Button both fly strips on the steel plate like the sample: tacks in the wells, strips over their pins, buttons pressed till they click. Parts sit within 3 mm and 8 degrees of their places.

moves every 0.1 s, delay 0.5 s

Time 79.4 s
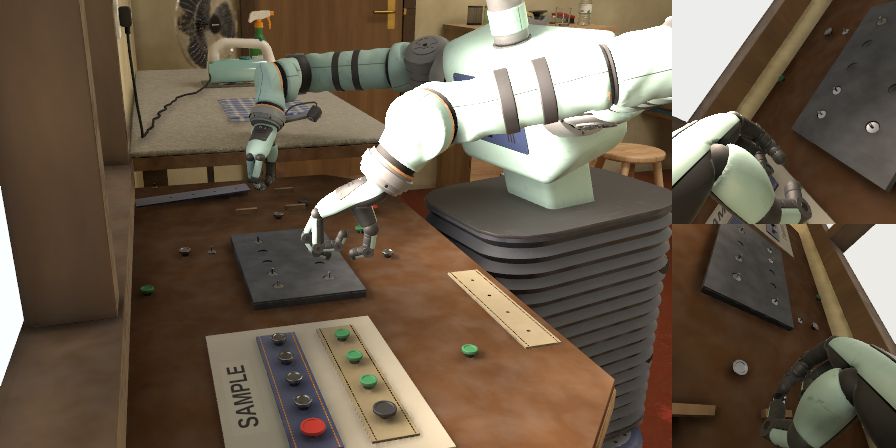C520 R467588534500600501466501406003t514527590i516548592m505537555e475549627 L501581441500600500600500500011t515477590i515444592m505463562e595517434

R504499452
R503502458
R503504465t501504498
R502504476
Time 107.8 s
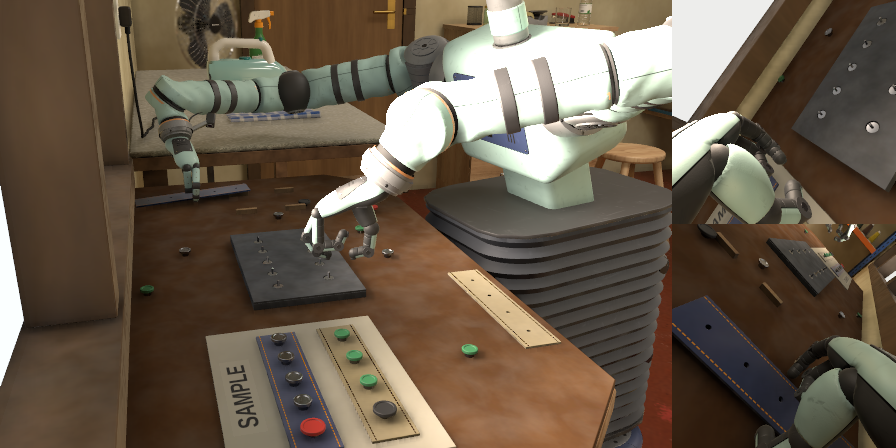C520 R430598560505600502533500406035t512507594i513572594m506537562e476557624 L501581441500600500600500500011t515477590i515444592m505463562e595517434

Rt501504499i501496500
Rt501505500i501495500
Rt500501500i500499500
Rt500503499i500498499m500500499
Ri500497499m500500498
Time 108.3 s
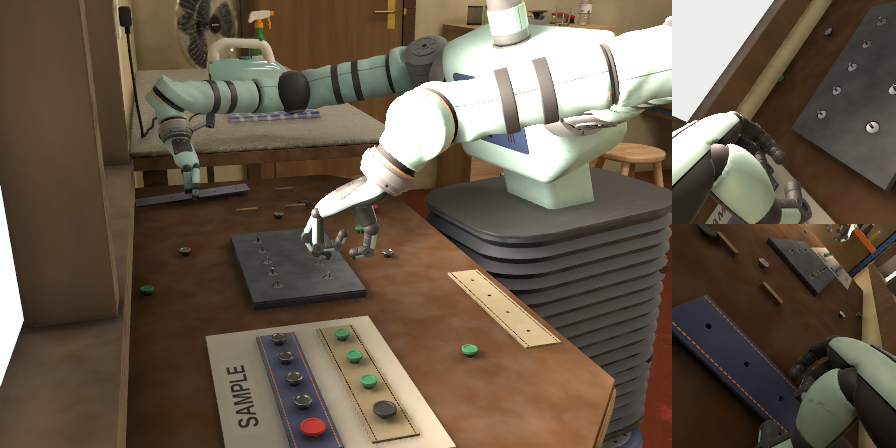C520 R430598560505600502533500406029t513510591i513567591m506537562e476557624 L501581441500600500600500500011t515477590i515444592m505463562e595517434

R501497501t500504499i500496499m500500497
R502493501m500500497
R502488501i501494499m500500497
R501485501t500504500m500500497
R502483498500503500500
R505482492500509500500t500506499i501492498m500500498
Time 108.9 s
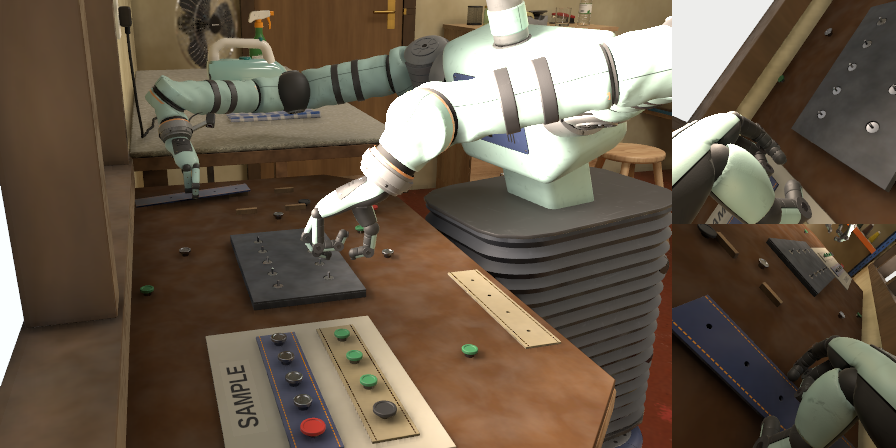C520 R430598560505600502533500406026t513513590i513566591m506537561e476557624 L501581441500600500600500500011t515477590i515444592m505463562e595517434

R509485485500514500500
R512490478500517501500t501508498m500500498e500496505
R515494472500518501500e500496501
R518497466500519500500e499499495
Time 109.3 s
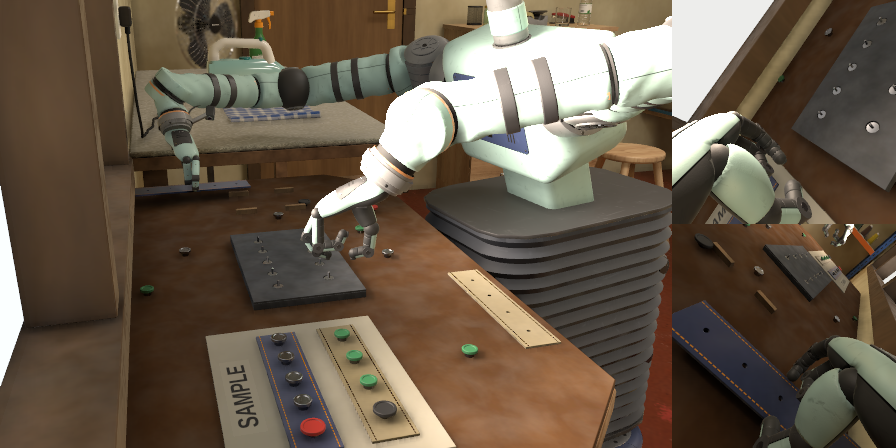C520 R430593560505600502533500405026t513513591i513566591m506537557e476555624 L501581441500600500600500500011t515477590i515444592m505463562e595517434

R519498463500519501500t500508498i501492498m500501498e498499490
R519499462499518501500
R519498461499518501500
R520498462500519501500
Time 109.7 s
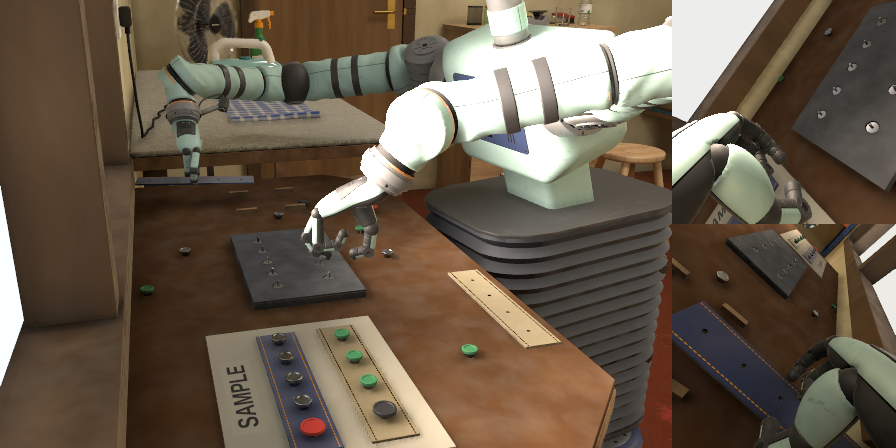C520 R434588552504600502511501401026t513513591i513566592m506537555e476552627 L501581441500600500600500500011t515477590i515444592m505463562e595517434

R520498462500519500500
R519498462499519500500
R519498462499519501500
R519498463500519501500
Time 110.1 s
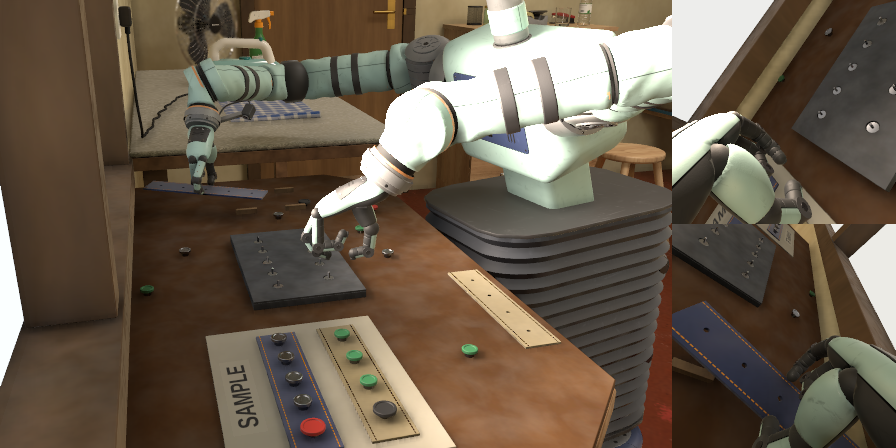C520 R442588535504600501483501402026t514513591i513566592m506538553e475551624 L501581441500600500600500500011t515477590i515444592m505463562e595517434

R520497463500519501500
R520496462500519501500
R519496462500519501500
R519495462499519501500
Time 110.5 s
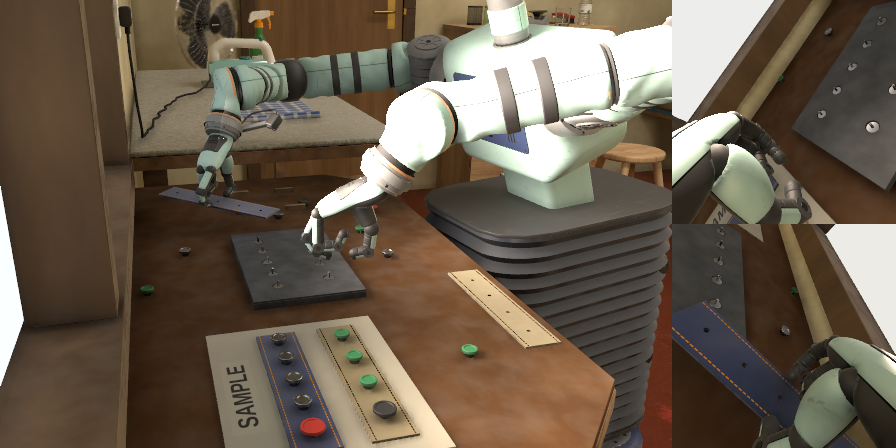C520 R450588518503600500455502410026t514513591i513566592m506538553e474549613 L501581441500600500600500500011t515477590i515444592m505463562e595517434

R519495463499519501500
R519495463500519501500
R518495466500519501500
R516496471500519501500
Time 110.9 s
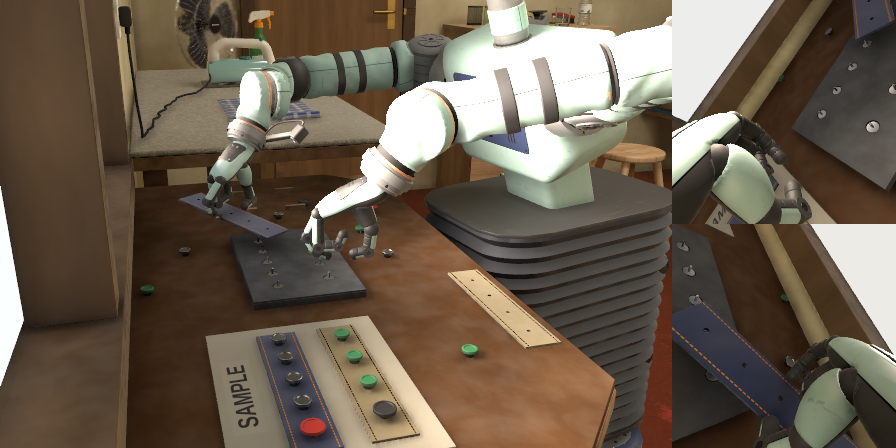C520 R458587501502600500432502427026t514513591i513566592m506538553e475546596 L501581441500600500600500500011t515477590i515444592m505463562e595517434

R512497478500518501500
R509497485499515500500
R506497493499510500500
R503498499
